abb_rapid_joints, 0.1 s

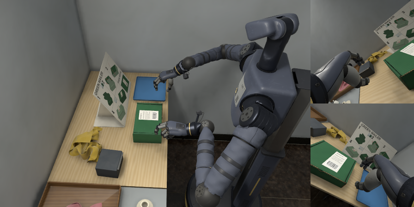R joints 32 56 -46 124 31 -60 48, 514 -192 989, 18 12 -97, 95 22 21, 51, tips 14 14 124, 24 79 125, 7 79 125, -10 40 66, -22 40 59. L joints 30 45 -77 138 -34 -94 83, 436 144 991, 57 7 -82, -81 -9 -58, 50, tips 15 -14 124, 23 -79 125, 6 -79 125, -10 -40 66, -22 -39 60. Torso joints 775. Base. Camera 296 906 1949, 17 -70 -69, -97 -24 1
T_ROB_R: MoveAbsJ [32.2,56.1,-45.8,124.2,30.8,-59.9,48.4], vmax, fine, tool0;
T_ROB_R: g_MoveTo 50.5;
T_ROB_R: Set_thumb [14.4,13.9,124.1];
T_ROB_R: Set_index [23.5,79.4,125.2];
T_ROB_R: Set_middle [6.7,79.4,125.0];
T_ROB_R: Set_ring [-9.9,40.1,66.4];
T_ROB_R: Set_little [-21.9,39.9,58.7];
T_ROB_L: MoveAbsJ [30.1,44.5,-77.5,138.3,-33.8,-94.1,82.6], vmax, fine, tool0;
T_ROB_L: g_MoveTo 49.6;
T_ROB_L: Set_thumb [14.9,-14.4,124.5];
T_ROB_L: Set_index [23.4,-78.8,125.2];
T_ROB_L: Set_middle [5.9,-79.3,125.4];
T_ROB_L: Set_ring [-10.3,-39.8,65.9];
T_ROB_L: Set_little [-21.8,-38.9,59.8];
Set_torso [775.2];
Set_base [0.0,0.0,0.0];

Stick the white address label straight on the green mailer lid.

T_ROB_R: MoveAbsJ [29.4,61.7,-44.1,124.6,29.1,-54.8,47.3], vmax, fine, tool0;
T_ROB_R: g_MoveTo 50.2;
T_ROB_R: Set_thumb [14.5,14.0,124.1];
T_ROB_R: Set_index [23.3,79.3,125.4];
T_ROB_R: Set_middle [6.6,79.5,125.0];
T_ROB_R: Set_ring [-9.9,40.2,66.5];
T_ROB_R: Set_little [-20.9,38.8,59.7];
T_ROB_L: MoveAbsJ [30.1,44.8,-77.4,138.5,-33.7,-94.1,82.7], vmax, fine, tool0;
T_ROB_L: g_MoveTo 49.8;
T_ROB_L: Set_thumb [15.0,-14.9,124.4];
T_ROB_L: Set_index [23.3,-78.3,125.1];
T_ROB_L: Set_middle [5.8,-78.8,125.4];
T_ROB_L: Set_ring [-10.4,-39.9,65.8];
T_ROB_L: Set_little [-21.5,-38.8,59.8];
